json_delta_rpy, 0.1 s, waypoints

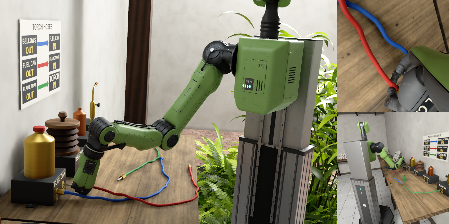R 532 -374 25, -19 -71 -68, 61 46 -65, 1, tips 17 32 108, 20 52 109, 7 45 63, -10 43 56. Base. Camera 1368 601 558, -78 -59 -21, -61 79 6

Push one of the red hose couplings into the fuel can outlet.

{"arm": {"position": {"x": 4.8, "y": -8.7, "z": 0.3}, "rotation": {"roll": -0.2, "pitch": 0.0, "yaw": -0.1}, "grip": 0.00, "thumb": {"thumb_x": 1.0, "thumb_y": 6.1, "thumb_z": -5.0}, "index": {"index_x": 1.1, "index_y": -11.3, "index_z": -7.0}, "middle": {"middle_x": 0.0, "middle_y": 0.1, "middle_z": 0.3}, "ring": {"ring_x": 0.0, "ring_y": 0.1, "ring_z": -0.4}}, "base": {"forward": 1.2, "left": 0.0, "turn_left": 0.0}}
